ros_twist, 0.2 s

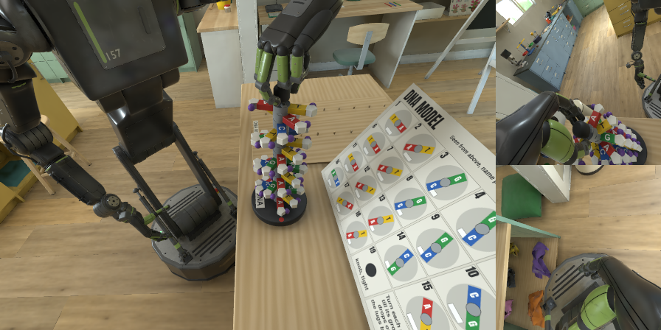R 121 -144 545, 10 87 -48, 43 -47 -77, 96, tips 15 -12 123, 21 106 124, 4 106 125, -13 107 122, -28 104 102. L 493 80 1122, 1 1 -100, 17 99 1, 30, tips 15 -24 124, 23 -70 126, 6 -69 125, -10 -40 66, -21 -39 60. Base. Camera 713 -194 1307, -54 45 -71, 69 71 -8

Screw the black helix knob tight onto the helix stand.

right_twist: {linear: {x: 0.000, y: 0.002, z: 0.001}, angular: {x: 0.00, y: 0.00, z: 0.00}}
right_gripper: {position: 0.096}
right_thumb: {thumb_x: 0.000, thumb_y: 0.000, thumb_z: 0.000}
right_index: {index_x: 0.000, index_y: 0.000, index_z: 0.000}
right_middle: {middle_x: 0.000, middle_y: 0.000, middle_z: 0.000}
right_ring: {ring_x: 0.000, ring_y: 0.000, ring_z: 0.000}
right_little: {little_x: 0.000, little_y: 0.000, little_z: 0.000}
left_twist: {linear: {x: -0.002, y: 0.005, z: 0.004}, angular: {x: -0.02, y: -0.02, z: 1.93}}
left_gripper: {position: 0.030}
left_thumb: {thumb_x: 0.000, thumb_y: 0.000, thumb_z: 0.000}
left_index: {index_x: 0.000, index_y: 0.000, index_z: 0.000}
left_middle: {middle_x: 0.000, middle_y: 0.000, middle_z: 0.000}
left_ring: {ring_x: 0.000, ring_y: 0.000, ring_z: 0.000}
left_little: {little_x: 0.000, little_y: 0.000, little_z: 0.000}
cmd_vel: {linear: {x: 0.000, y: 0.000}, angular: {z: 0.00}}
